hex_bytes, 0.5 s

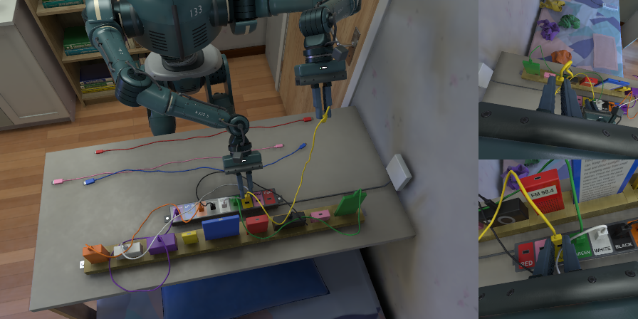R 22 982 499, 14 71 -69, -98 1 -19, 14. L 203 686 564, 13 70 -70, -98 0 -19, 10. Base. Camera 1052, 0 85 53, 100 0 0

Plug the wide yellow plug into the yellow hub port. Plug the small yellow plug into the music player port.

7128008E78017F2804FF8800800800800800800FF8800800800
